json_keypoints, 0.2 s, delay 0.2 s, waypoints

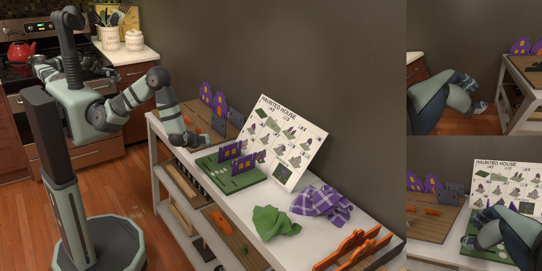R 400 -394 140, 30 64 -71, 91 -42 0, 34, tips 13 16 104, 18 62 105, 4 63 105, -10 64 103. L 477 446 135, 15 -69 -71, -98 -21 0, 33, tips 13 -16 104, 18 -62 105, 3 -63 105, -10 -63 102. Base. Camera -424 -1261 943, 59 60 -54, 73 -69 3
{"right": {"points": [363.9, -471.2, 224.7, 375.2, -383.0, 139.8, 424.0, -405.7, 139.7], "thumb": [13.0, 16.3, 103.9], "index": [18.2, 62.4, 105.0], "middle": [3.7, 62.9, 104.7], "ring": [-10.4, 63.5, 102.6]}, "left": {"points": [459.1, 529.0, 220.4, 450.6, 440.8, 135.2, 502.9, 452.0, 135.1], "thumb": [12.6, -16.4, 104.2], "index": [17.6, -62.2, 105.2], "middle": [3.5, -62.8, 105.1], "ring": [-10.4, -63.1, 102.2]}, "base": [0.0, 0.0, 0.000]}

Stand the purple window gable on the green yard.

{"right": {"points": [363.9, -471.2, 224.8, 375.7, -383.0, 139.9, 424.4, -406.0, 139.9], "thumb": [12.2, 17.0, 104.1], "middle": [2.8, 64.4, 104.9], "ring": [-10.4, 64.1, 102.5]}, "left": {"points": [459.6, 529.6, 220.4, 450.5, 441.5, 135.2, 502.5, 452.4, 134.9], "thumb": [12.7, -16.2, 104.2], "index": [17.5, -63.2, 105.3], "middle": [3.5, -62.2, 105.1], "ring": [-10.4, -62.9, 102.2]}, "base": [36.1, -27.0, -0.233]}
